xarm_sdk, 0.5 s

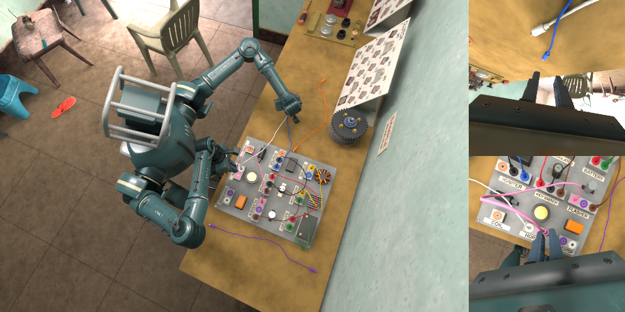R 326 25 169, 42 7 -90, 53 -82 18, 10. L 388 466 78, -34 60 -73, -82 -56 -8, 27. Base. Camera 555 -267 1231, -22 30 -93, 91 39 -9
right.set_servo_cartesian([326.0, 25.3, 169.0, 168.5, -22.9, 37.5])
right.set_gripper_position(74)
left.set_servo_cartesian([388.0, 465.8, 77.6, -173.5, 42.9, -51.2])
left.set_gripper_position(210)
base.move(0.0, 0.0, 0.0)

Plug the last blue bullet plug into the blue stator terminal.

right.set_servo_cartesian([315.9, 34.9, 77.1, 180.0, -33.5, 20.4])
right.set_gripper_position(4)
left.set_servo_cartesian([379.8, 494.3, 37.3, -180.0, 54.6, -61.0])
base.move(0.0, 0.1, 0.0)
